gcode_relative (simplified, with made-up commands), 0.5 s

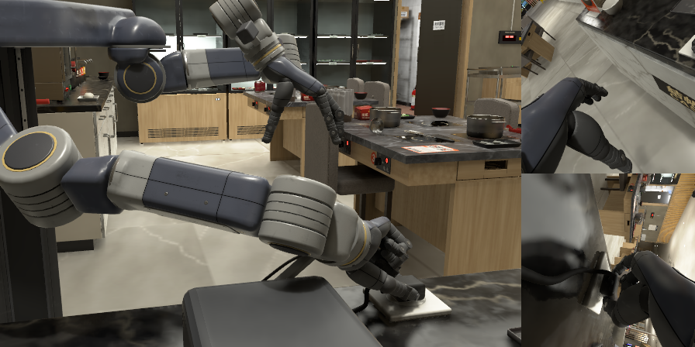R 728 -2 21, 65 42 -63, -54 84 1, 9, tips 10 42 119, 14 87 122, 6 45 63, -10 43 56, -22 42 51. L 481 179 175, 1 -3 -100, -88 -47 0, 96, tips 15 12 123, 21 -106 124, 4 -106 125, -13 -107 122, -28 -104 102. Camera 899 -631 326, -51 83 -23, 85 53 0

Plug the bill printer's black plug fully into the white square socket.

T1 G91 G1 X-5.2 Y4.3 Z4.4 A-0.3 B0.5 C-0.8 S15.3
T1 M100 (thumb) -8.9 -35.9 20.2
T1 M100 (index) -11.3 69.5 26.3
T2 G91 G1 X0.0 Y-0.2 Z0.1
